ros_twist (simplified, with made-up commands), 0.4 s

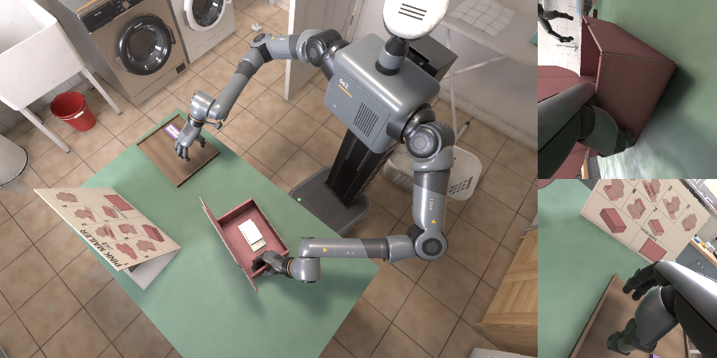R 578 -356 111, 0 -1 -100, 99 11 0, 65, tips 17 6 124, 27 87 125, 6 88 125, -16 87 121. L 624 180 27, 63 2 -77, 4 100 6, 4, tips 13 -41 122, 25 -61 123, 6 -61 124, -14 -60 121. Base. Camera 687 313 1124, -25 -35 -91, -80 59 -1

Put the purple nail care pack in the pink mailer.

right_twist: {linear: {x: 0.015, y: -0.230, z: -0.012}, angular: {x: 0.02, y: 0.01, z: 0.07}}
right_gripper: {position: 0.065}
right_thumb: {thumb_x: 0.000, thumb_y: 0.000, thumb_z: 0.000}
right_index: {index_x: 0.000, index_y: 0.000, index_z: 0.000}
right_middle: {middle_x: 0.000, middle_y: 0.000, middle_z: 0.000}
right_ring: {ring_x: 0.000, ring_y: 0.000, ring_z: 0.000}
left_twist: {linear: {x: 0.000, y: 0.000, z: 0.000}, angular: {x: 0.00, y: 0.00, z: 0.00}}
left_gripper: {position: 0.000}
left_thumb: {thumb_x: 0.000, thumb_y: 0.000, thumb_z: 0.000}
left_index: {index_x: 0.000, index_y: 0.000, index_z: 0.000}
left_middle: {middle_x: 0.000, middle_y: 0.000, middle_z: 0.000}
left_ring: {ring_x: 0.000, ring_y: 0.000, ring_z: 0.000}
cmd_vel: {linear: {x: 0.000, y: 0.000}, angular: {z: 0.000}}
